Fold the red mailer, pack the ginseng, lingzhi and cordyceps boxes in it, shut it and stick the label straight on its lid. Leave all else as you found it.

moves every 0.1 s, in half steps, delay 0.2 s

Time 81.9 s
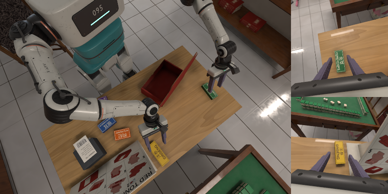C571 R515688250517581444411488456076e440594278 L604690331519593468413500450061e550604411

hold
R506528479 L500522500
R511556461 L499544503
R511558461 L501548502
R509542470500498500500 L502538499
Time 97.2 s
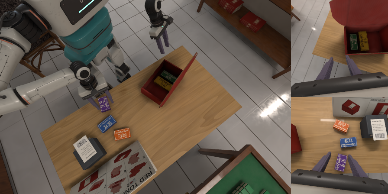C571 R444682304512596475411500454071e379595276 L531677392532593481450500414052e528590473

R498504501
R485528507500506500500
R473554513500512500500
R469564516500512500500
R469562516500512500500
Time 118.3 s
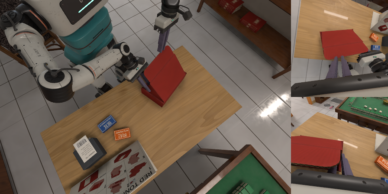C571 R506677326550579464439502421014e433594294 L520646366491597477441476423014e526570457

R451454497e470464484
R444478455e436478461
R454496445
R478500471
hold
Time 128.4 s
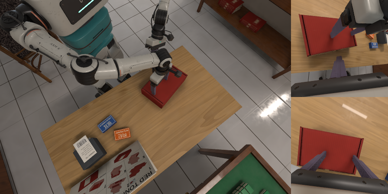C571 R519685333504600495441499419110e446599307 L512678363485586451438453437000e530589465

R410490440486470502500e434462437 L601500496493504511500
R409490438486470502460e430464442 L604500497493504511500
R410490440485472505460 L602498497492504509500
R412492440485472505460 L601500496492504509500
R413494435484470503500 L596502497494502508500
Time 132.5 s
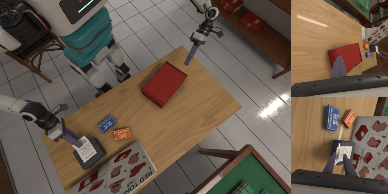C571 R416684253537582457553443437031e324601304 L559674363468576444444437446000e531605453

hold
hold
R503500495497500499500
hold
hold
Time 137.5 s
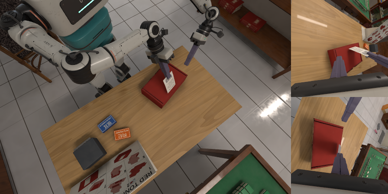C571 R529665336539587468567450445000e447595309 L559674362468576444444437446000e531605453

R477530520 L435516445
R477532520 L422520432
R480534517 L422520430
R485538513 L420520431
R488540510 L423520436
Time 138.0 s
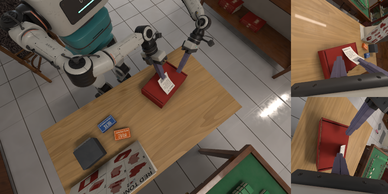C571 R524672341539586468567450445000e447598308 L546677350468576444444437446000e531606451

R490542509 L446528454e496506466
R492538507 L469536474e495512476
R497522503 L488536489e495518489
L497530499e496516495
R500502500 L500516500
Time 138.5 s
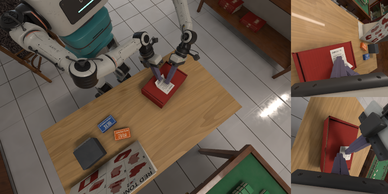C571 R521683343539587468567450445000e448604309 L531685337467576444444437446000e530608442

hold
hold
R501502502500500500512
hold
hold
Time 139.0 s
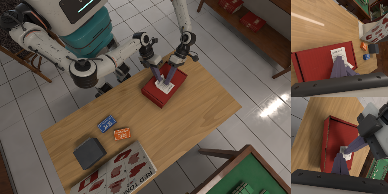C571 R521683343539586468567449445000e448605310 L531686337467576443445436447000e529609441

L500516500
hold
hold
R501494502
R494486502
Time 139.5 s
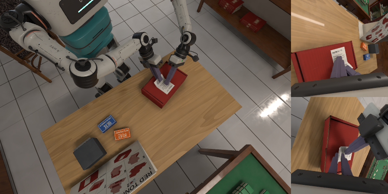C571 R521683344539586468567449445012e448605310 L531686337467576443445436447000e529609441

R491478505
R490474507
R498482501 L502506499
R517498482 L505492496
R524520478 L517484486
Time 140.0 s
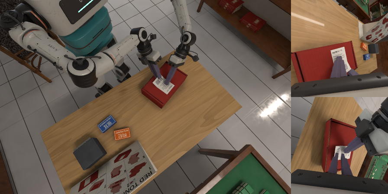C571 R519678345539586468567449445012e448602309 L531686337467576443445436447000e529609441

R513538489 L535488470
R504542499 L535500470
R500534500 L517514486
R500524500 L506520498
R500516500 L503516501
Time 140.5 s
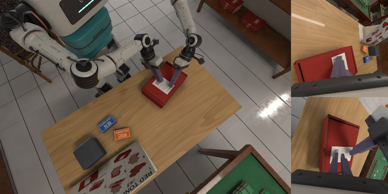C571 R522686342539586468567450445012e448606310 L537685332467576444444437446000e528611434

R500516500 L503516501
hold
R500502500 L503502501
R500476500 L503476501
R500462500503500501500 L503464501
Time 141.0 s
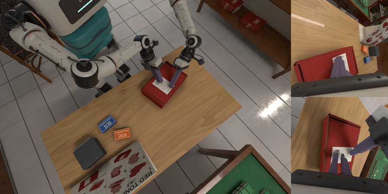C571 R522686342540586467566449445011e448607310 L537686332467576443444436447000e527611434

L500474500
R500494500 L497494499
hold
hold
R488462487500500500540 L509464516500500500540
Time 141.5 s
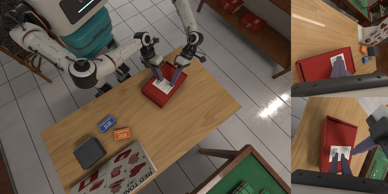C571 R522681342539587469567450445012e447604309 L537681332468576444444437446000e528608435

R471430469501500502540 L517432534501498497540
R456432453504500507540 L520434559505498494540
R447448443507500510540 L518456576510498491540
R442458436510500512528 L520468584512498490540
R439462437510500512500 L519472586511498488528
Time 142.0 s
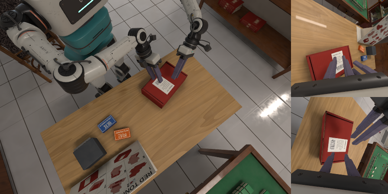C571 R514668333535589471569454444060e438595298 L541668344472580446442441443041e531598448

R439464437510500512500 L517474589511498488500e496458568
R444466440508500512500 L517474589512498490500
R465478463 L517472589513498489500
L516476583512500490500
L510486551506500494500
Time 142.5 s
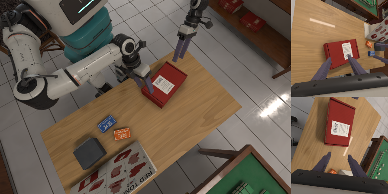C571 R500658317527594478573465441070e423591287 L545661366482587453439453437069e530589464

hold
R499502498
hold
L500500500
hold
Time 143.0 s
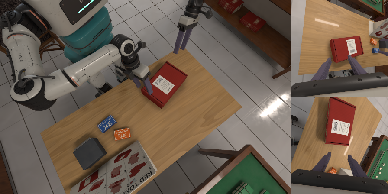C571 R499658317527594478573465441070e422591286 L547658375485589457437458435069e528586472

hold
hold
hold
hold
hold
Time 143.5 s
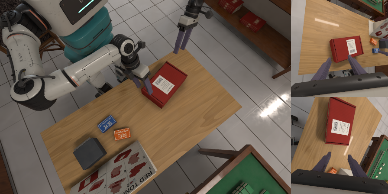C571 R499658317527594478573465441070e422591286 L547658375485589457437458435069e528586472

hold
hold
hold
hold
hold
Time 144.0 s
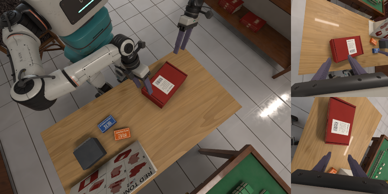C571 R499658317527594478573465441070e422591286 L547658375485589457437458435069e528586472

done
